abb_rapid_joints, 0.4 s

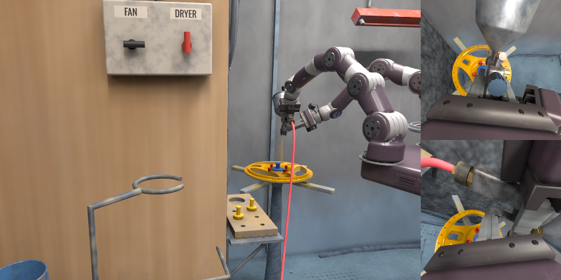R joints -13 27 34 81 118 39 -13, 577 60 232, 59 70 -41, 68 -16 71, 0. L joints -8 35 7 76 31 32 132, 616 42 270, 50 -35 -79, -56 -83 1, 27. Torso joints 707. Base. Camera -544 1225 473, 83 -52 -19, -53 -85 0
T_ROB_R: MoveAbsJ [-12.8,26.9,33.6,81.1,118.5,38.9,-13.1], vmax, fine, tool0;
T_ROB_R: g_MoveTo 0.0;
T_ROB_L: MoveAbsJ [-8.4,35.4,7.5,76.1,31.1,31.8,132.3], vmax, fine, tool0;
T_ROB_L: g_MoveTo 27.3;
Set_torso [707.3];
Set_base [0.0,0.0,0.0];

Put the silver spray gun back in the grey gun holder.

T_ROB_R: MoveAbsJ [-9.5,20.9,35.1,87.7,115.9,39.4,-13.7], vmax, fine, tool0;
T_ROB_R: g_MoveTo 0.4;
T_ROB_L: MoveAbsJ [-11.7,32.2,10.0,79.9,38.6,28.8,128.6], vmax, fine, tool0;
T_ROB_L: g_MoveTo 0.0;
Set_base [0.0,-0.2,0.0];
